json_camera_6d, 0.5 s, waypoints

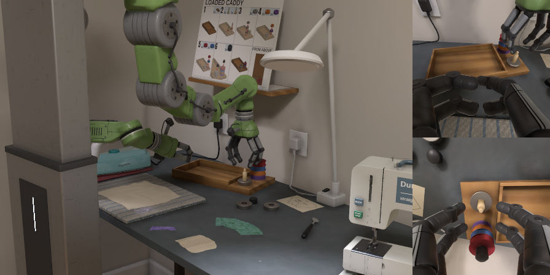R 132 82 2017, 3 96 27, -81 -13 58, 45, tips 19 -31 147, 18 31 146, -18 31 146, -18 -31 147. L -59 58 2000, 69 28 67, 65 18 -74, 0, tips 0 0 146, 18 -11 108, -18 -11 108, -18 11 108. Base. Camera 665, 0 -97 -24
{"right": {"position": [0.132, 0.082, 2.017], "rotation": [-0.592, 0.232, -0.772, -0.805, -0.132, 0.578], "gripper": 0.045, "thumb": [0.019, -0.031, 0.147], "index": [0.018, 0.031, 0.146], "middle": [-0.018, 0.031, 0.146], "ring": [-0.018, -0.031, 0.147]}, "left": {"position": [-0.059, 0.058, 2.000], "rotation": [0.329, -0.943, 0.060, 0.650, 0.179, -0.739], "gripper": 0.000, "thumb": [0.000, 0.000, 0.146], "index": [0.018, -0.011, 0.108], "middle": [-0.018, -0.011, 0.108], "ring": [-0.018, 0.011, 0.108]}, "base": [0.000, 0.000, 0.000]}

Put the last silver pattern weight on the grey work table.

{"right": {"position": [0.133, 0.126, 2.028], "rotation": [-0.592, 0.234, -0.771, -0.805, -0.133, 0.578], "gripper": 0.046, "thumb": [0.019, -0.029, 0.147], "index": [0.018, 0.030, 0.146], "middle": [-0.018, 0.030, 0.147], "ring": [-0.018, -0.030, 0.147]}, "left": {"position": [-0.059, 0.058, 2.001], "rotation": [0.329, -0.942, 0.060, 0.650, 0.180, -0.739], "gripper": 0.000, "thumb": [0.000, 0.000, 0.146], "index": [0.018, -0.011, 0.108], "middle": [-0.018, -0.012, 0.108], "ring": [-0.018, 0.012, 0.108]}, "base": [0.000, 0.000, 0.000]}
